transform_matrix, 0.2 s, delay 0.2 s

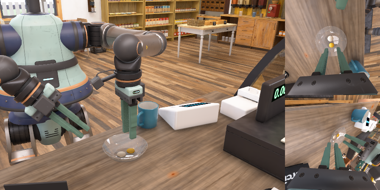R 510 18 972, 19 66 -72, -4 74 67, 12. L 531 141 948, 1 1 -100, -100 -5 -1, 29. Camera 1078 -116 1299, -81 44 -38, 47 88 1
right matrix: -0.980 -0.038 0.195 0.510 0.103 0.742 0.663 0.018 -0.170 0.669 -0.723 0.972; gripper: 0.012
left matrix: 0.048 -0.999 0.011 0.531 -0.999 -0.048 0.008 0.141 -0.008 -0.011 -1.000 0.948; gripper: 0.029

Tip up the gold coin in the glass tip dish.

right matrix: -0.980 -0.038 0.195 0.510 0.103 0.742 0.662 0.017 -0.170 0.669 -0.724 0.973
left matrix: 0.047 -0.999 0.011 0.535 -0.999 -0.047 0.008 0.145 -0.008 -0.011 -1.000 0.917
